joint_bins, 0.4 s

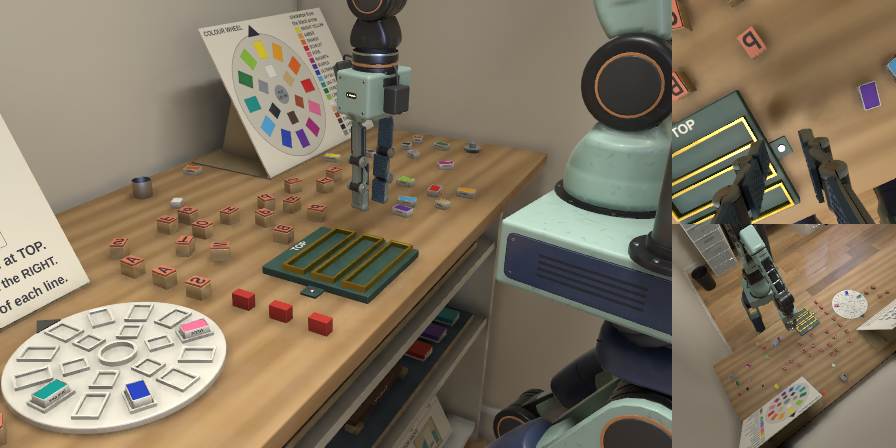R joints -8 12 5 133 -2 34 16, 358 79 74, 1 1 -100, -2 -100 -1, 33. Torso joints 302. Base. Camera -229 817 435, 61 -69 -40, -75 -66 0

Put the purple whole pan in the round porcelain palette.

171 140 116 125 134 119 55 62 128 128 128 128
